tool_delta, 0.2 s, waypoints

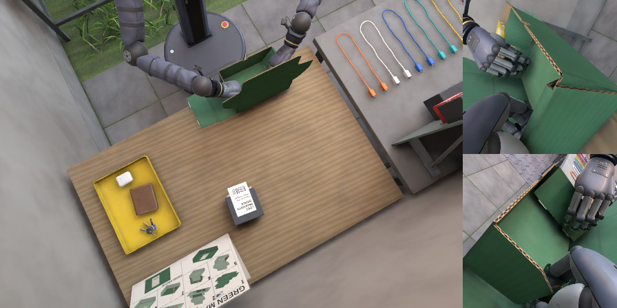R 5 1156 421, 14 97 -17, 89 -5 45, 0, tips 19 41 123, 22 54 125, 5 51 124, -12 49 121, -27 50 109. L 200 1136 511, 24 85 -48, 90 0 45, 42, tips 15 -20 124, 21 -77 125, 4 -78 125, -13 -75 122, -28 -77 109. Base. Camera 1174, 0 99 15, 100 0 0

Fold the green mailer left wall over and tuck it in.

R504497516502501499500t500525487i498484493m500495498r500500500l500500500 L503503509499504500486t501491498i500507499m500504499r500502500l500502500 B500500500
